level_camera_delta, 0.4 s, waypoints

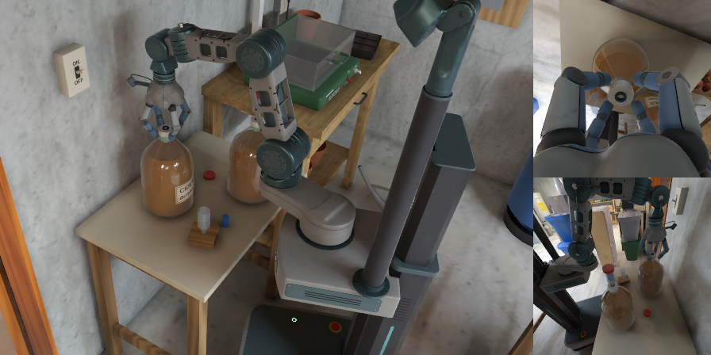R -213 860 1247, 0 100 0, 84 0 55, 54, tips 0 -37 157, 37 0 157, 0 36 158, -37 0 157. Base. Camera 1149, 6 63 77, 100 -9 0

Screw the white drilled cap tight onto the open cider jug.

R498499500500403500501t500500500i500500500m500500500r499500500 B500500500
